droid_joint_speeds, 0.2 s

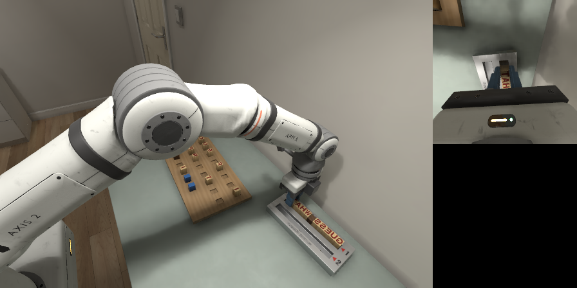R joints 5 56 66 0 58 80, 748 -62 885, 1 0 -100, 100 9 1, 19. Torso joints 511. Base. Camera 360 -267 1417, 39 65 -65, 87 -50 1

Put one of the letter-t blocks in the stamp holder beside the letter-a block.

[0.01, 0.01, 0.00, 0.00, -0.01, -0.01, 0.92, 0.000, 0.000, 0.000, 0.00]
